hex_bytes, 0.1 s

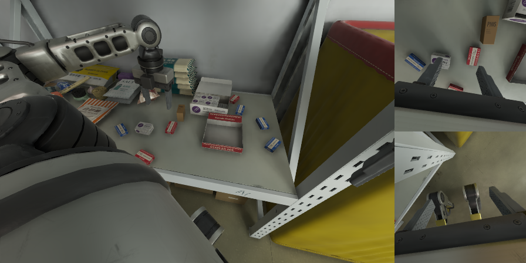R 271 193 55, 0 100 0, 69 0 -73, 110. L -134 297 428, -5 100 2, 96 5 -29, 69. Base. Head 47 46. Camera 921, 0 72 70, 100 0 0

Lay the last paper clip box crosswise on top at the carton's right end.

8008008008008008000007547308457C8801816607800800800800800
